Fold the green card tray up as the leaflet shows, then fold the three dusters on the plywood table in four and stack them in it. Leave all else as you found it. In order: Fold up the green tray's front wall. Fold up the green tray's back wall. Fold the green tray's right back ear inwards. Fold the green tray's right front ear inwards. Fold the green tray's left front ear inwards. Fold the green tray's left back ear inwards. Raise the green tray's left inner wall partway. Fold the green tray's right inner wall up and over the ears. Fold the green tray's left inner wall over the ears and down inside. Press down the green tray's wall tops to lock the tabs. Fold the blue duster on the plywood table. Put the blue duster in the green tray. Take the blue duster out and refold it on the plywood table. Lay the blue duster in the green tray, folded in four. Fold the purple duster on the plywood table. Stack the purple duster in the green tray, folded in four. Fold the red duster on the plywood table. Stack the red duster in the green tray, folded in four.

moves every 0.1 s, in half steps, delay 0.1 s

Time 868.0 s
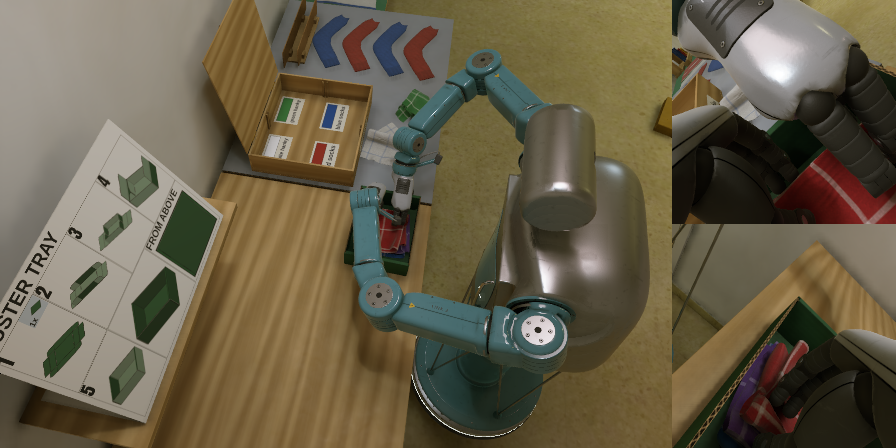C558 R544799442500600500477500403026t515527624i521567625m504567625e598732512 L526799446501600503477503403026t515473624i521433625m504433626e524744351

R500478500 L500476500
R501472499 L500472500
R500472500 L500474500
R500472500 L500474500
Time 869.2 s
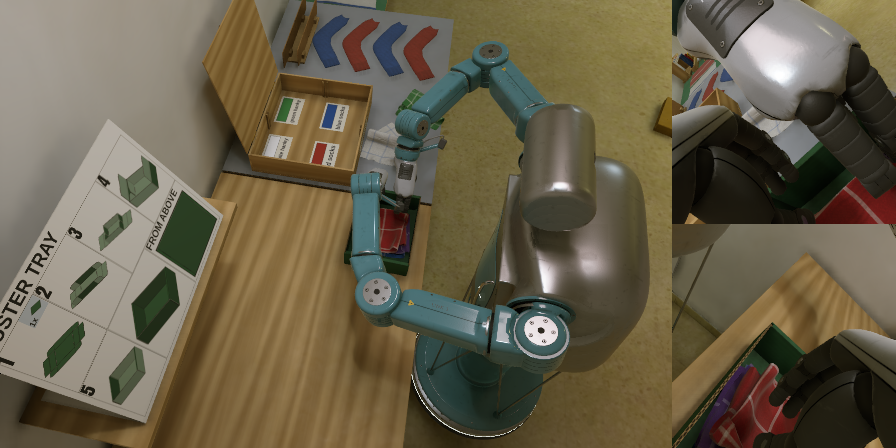C558 R544783442500600500477500403025t515527624i521567625m504567625e599726513 L526783446501600503477503403025t515473624i521433625m504433626e522736351

hold
L500500500
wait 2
R500496500t500497500i500503500m500503500 L491474492497498500500t500506500i500494500m500494500
R500490500500502500500 L483448483497494500500t500512500i500489500m500488500e487462487
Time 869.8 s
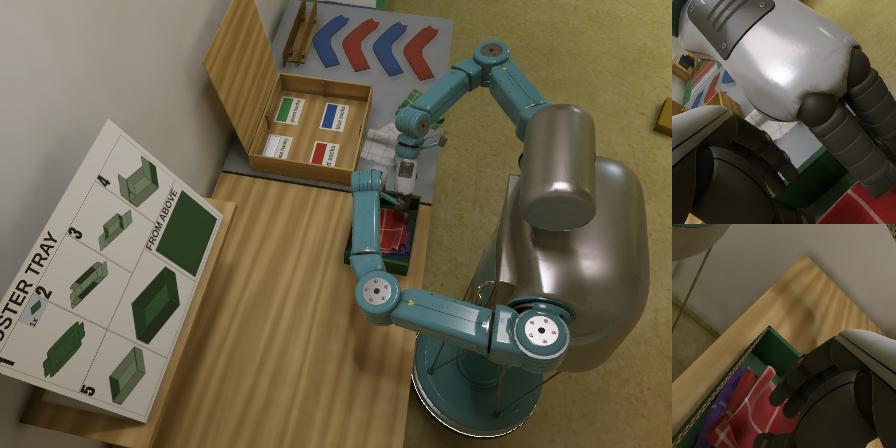C558 R544782442500600500477500403025t515527624i521567625m504567625e600726513 L526782446501600503477503403025t515473624i521433625m504433626e521735351

R500486503 L477438477499492501500t500516500i500484500m500485500
R500488503500502500500 L479446473497492500500t500514500i500487500m500486500
R500488503500502500500 L479454470497492500500
R500488503500502500500 L479464468497490500500t500504500
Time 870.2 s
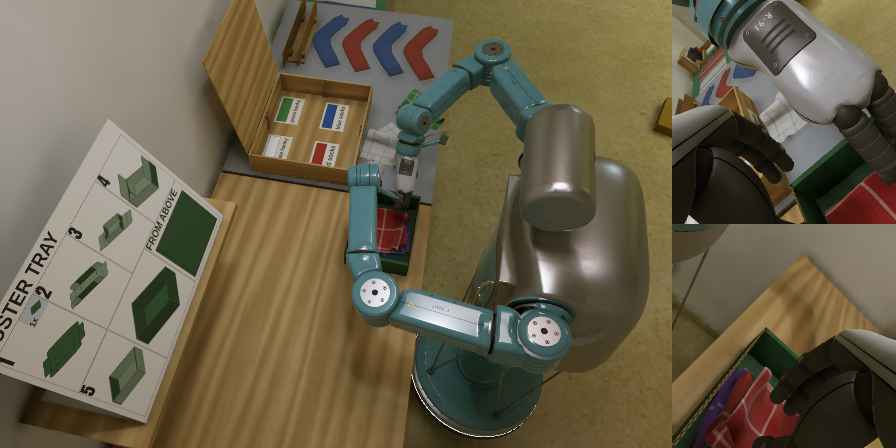C558 R544779442500600500476500403031t515524624i521570625m504570625e600725513 L522770442500600501482501402055t515488624i521418625m504418626e519728347

R500488503500502500500 L476472462500486500500
R499488501 L476476456500484500500
R499488501500502500500 L474478452500482500500
R500488503 L474480449499482499500
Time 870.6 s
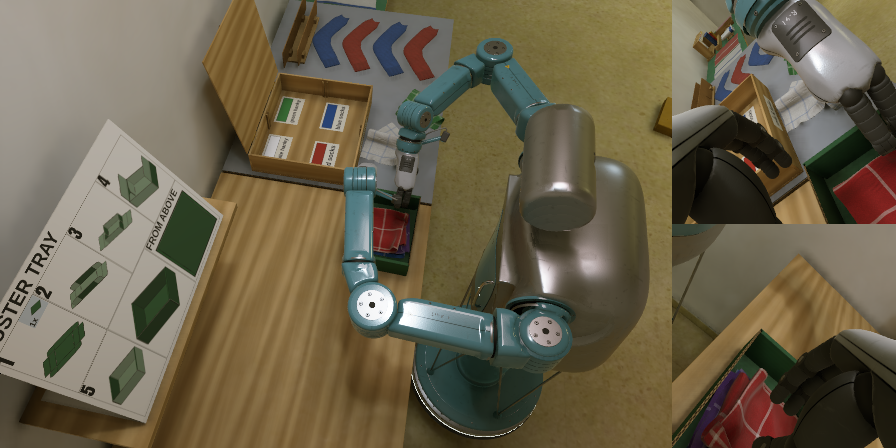C558 R544777443500600500474500403031t515524624i521570625m504570625e601724514 L517764434500600500491500400062t515492624i521415625m504414626e516724339

R500488503500502500500 L474482443499482499500e494482443
R500488503 L474484441500482500500
R500490503500502500500 L474484438500482500500
R500490503 L474488438500482500500
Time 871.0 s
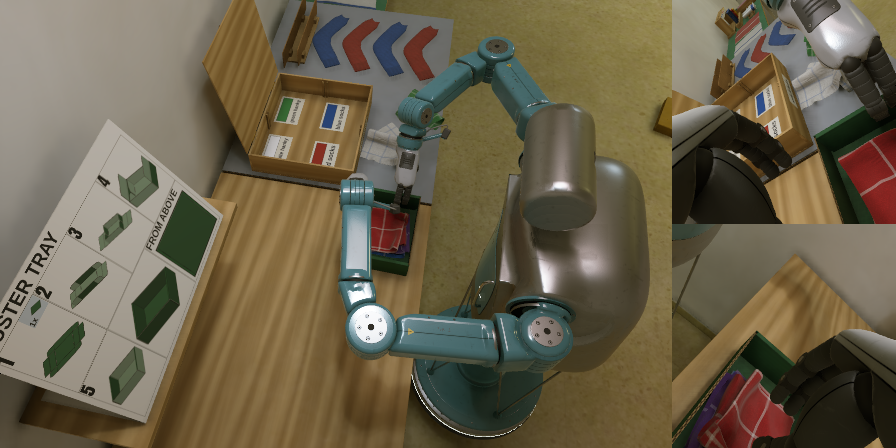C558 R544774443500600500473500404031t515524624i521570625m504570625e602723514 L512760422500600500505500400062t515492624i521415625m504414626e515721327

R501490504501502499500 L474488438499482499500
R501490504 L477490438499484499500
R499490504500502500500 L479492436500484500500
R499490504500504500500 L481496436500482500500e511492441
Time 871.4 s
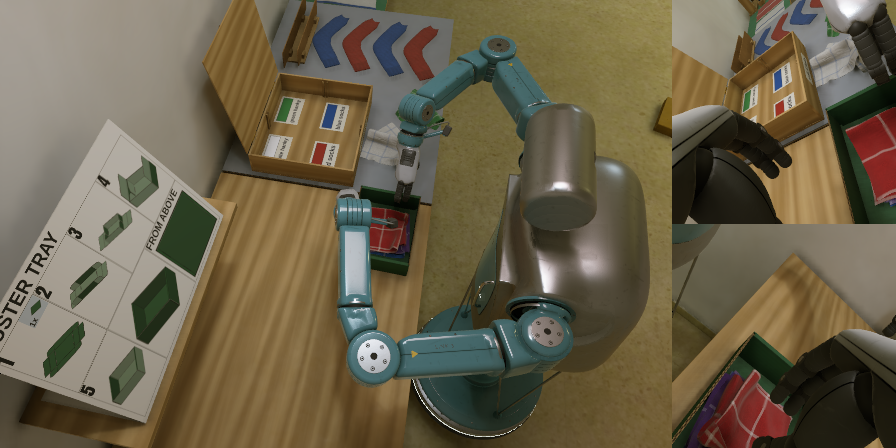C558 R544772444500600500472500404031t515524624i521570625m504570625e602722514 L506757409500600500518500402062t515492624i521415625m504414626e516720314

R499490504500504500500 L483500438499480499500
R500490506500504500500 L484500439497480500500
R500490506500504500500 L484500439499480501500
R500490506500504500500 L486500441500480500500
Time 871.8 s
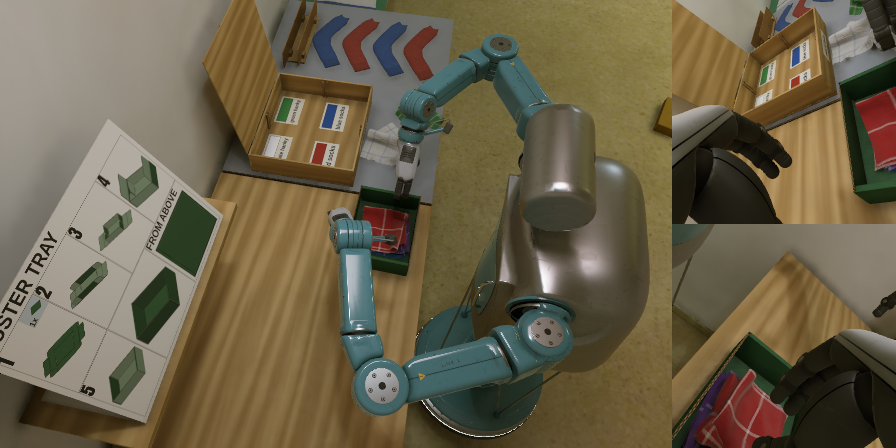C558 R544770445500600500469500405031t515524624i521570625m504570625e603722514 L502757395500600500531500405062t515492624i521415625m504414626e518719301

R497490506500504500500 L486500441500478500500
R499490507500504500500 L484500439499478499500
R499490507500506500500 L486500438499480499500
R499490507 L487500439500480500500
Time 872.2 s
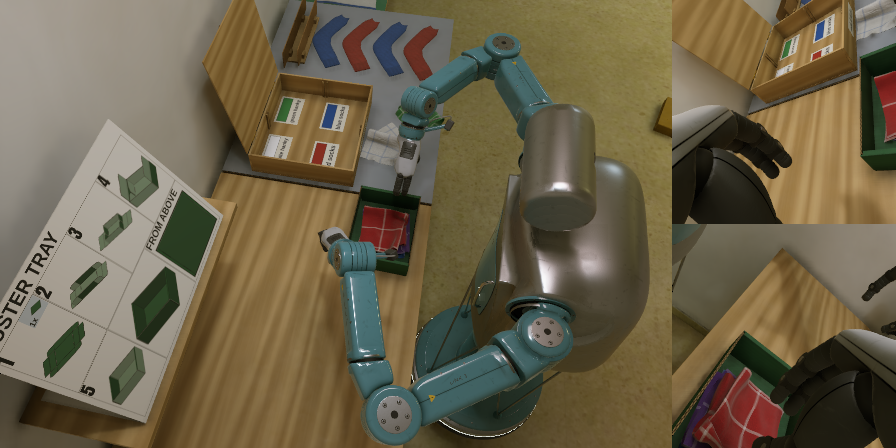C558 R544768446500600500466500406031t515524624i521570625m504570625e605721515 L499757383500600500546500411062t515492624i521415625m504414626e523720290

R499490507500504500500 L487500439500478500500e528494455
R497492508500504500500e504490501 L486500438500478500500e531492455
R497492508500504500500 L489500438500480500500
R497490508500504500500 L490500436500480500500
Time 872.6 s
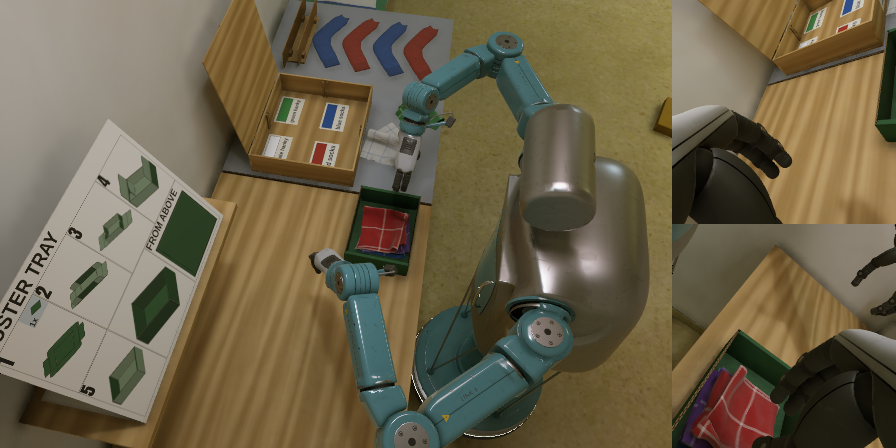C558 R543766448500600500463500407031t515524624i521570625m504570625e606720515 L496757370500600500559500419062t515492624i521415625m504414626e529719280

R499492507500504500500 L490500436499478499500
R499492510500504500500 L490500436499478499500
R499492510500504500500 L490500436500480500500
R497492508500504500500 L491500441499480501500
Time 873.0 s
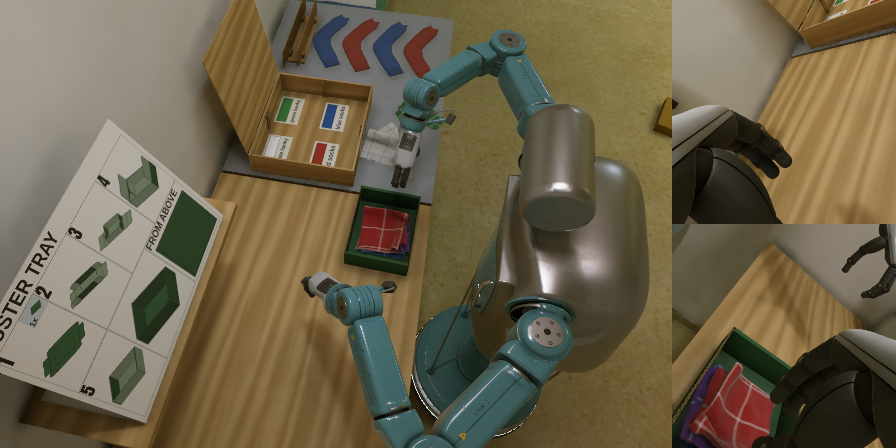C558 R543764450500600500461500408031t515524624i521570625m504570625e607719515 L494757356500600500571500430062t515492624i521415625m504414626e536719271

L496500465
R500498503 L499500487
hold
R500500500
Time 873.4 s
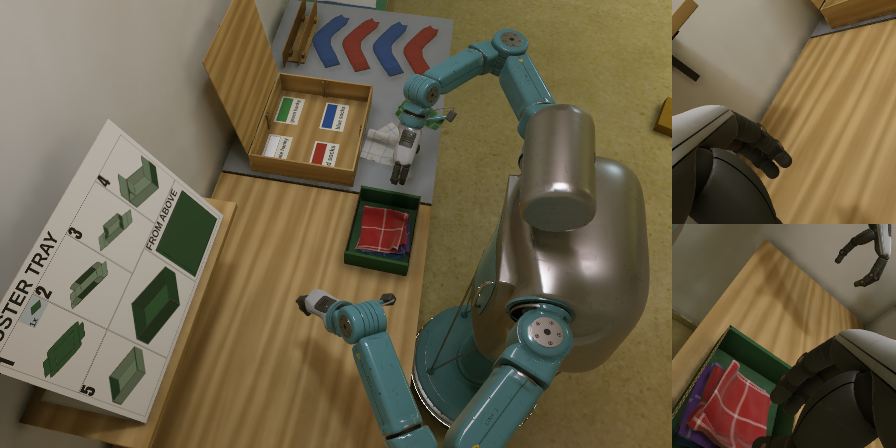C558 R543763451500600500459500409031t515524624i521570625m504570625e608719515 L493757348500600500577500436062t515492624i521415625m504414626e541719267

hold
R499490504500508500500t500494500i500506500m500505500
R494474514500520500500t500489500i500511500m500511500
R493462521500530500500t500484500i500516500m500516500
